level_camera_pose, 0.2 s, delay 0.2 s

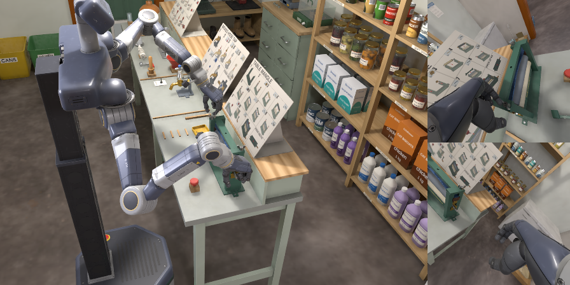R 94 920 985, 1 100 0, 85 -1 53, 40, tips 15 20 124, 23 74 125, 6 75 125, -10 40 66, -21 39 59. L 17 990 1515, 2 100 1, -87 1 49, 19, tips 7 -15 125, 17 -54 120, 6 -44 74, -10 -41 66, -21 -39 60. Base. Camera 1243, 1 61 79, 100 -2 0
R524730496501600500585499553040t500500500i500500500m500500500r500500500l500500500 L504747629502600501413501549019t500500500i500500500m500500500r500500500l500500500 B500500500

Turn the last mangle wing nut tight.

R523730496500600500585500553040i500501500l499500500 L505749629502600501413501549039t509494501i493449501l499500500
